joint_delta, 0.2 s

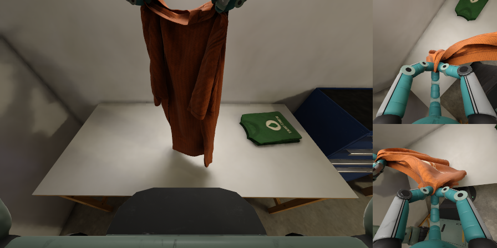R joints 136 29 -75 95 -100 116 -4, 405 -62 1520, 38 32 -87, -63 -60 -50, 1, tips 0 -12 144, 4 5 142, -6 4 143. L joints 138 27 -92 77 -100 110 -94, 518 101 1521, 44 -23 -87, -42 -91 3, 3, tips 0 11 144, 9 -3 143, -7 -3 143. Torso joints 509. Base. Head 0 48. Camera 105 0 1542, 67 0 -74, 0 -100 0

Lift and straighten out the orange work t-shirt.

R499508479482494489358509t500518489i482487484m521488484 L505529514536504513629508t500482489i478511484m522511483 B500500500 E500500
